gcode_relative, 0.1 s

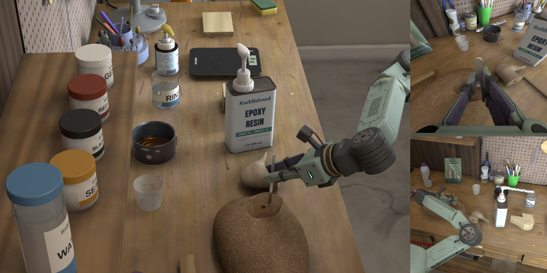R 731 -88 1049, 65 -48 -59, -59 -81 0, 8. Base. Camera 952 1031 1980, -5 -80 -59, -100 7 0

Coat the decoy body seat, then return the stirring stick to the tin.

G91 G1 X0.0 Y0.0 Z0.0 A0.0 B0.0 C0.0 S0.0
